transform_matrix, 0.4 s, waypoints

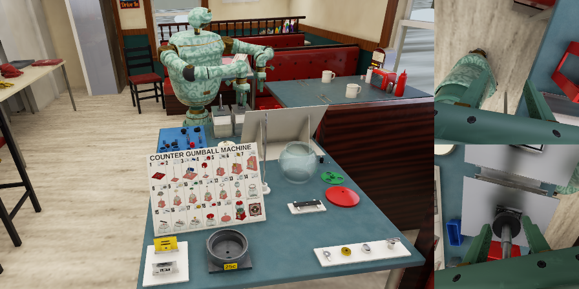R 537 -6 179, 0 1 -100, -100 6 0, 48. L 413 265 179, 0 0 -100, 87 -49 0, 56. Base. Camera 1827 -1096 778, -73 51 -46, 59 81 -4
right matrix: -0.064 -0.998 0.001 0.537 -0.998 0.064 0.008 -0.006 -0.008 -0.001 -1.000 0.179; gripper: 0.048
left matrix: 0.488 0.873 0.001 0.413 0.873 -0.488 0.005 0.265 0.005 -0.001 -1.000 0.179; gripper: 0.056
base: 0.000 0.000 0.000

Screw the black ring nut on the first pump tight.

right matrix: 0.073 -0.997 0.000 0.537 -0.997 -0.073 0.007 -0.007 -0.007 -0.001 -1.000 0.179
left matrix: 0.488 0.873 0.001 0.413 0.873 -0.488 0.005 0.265 0.005 -0.002 -1.000 0.179
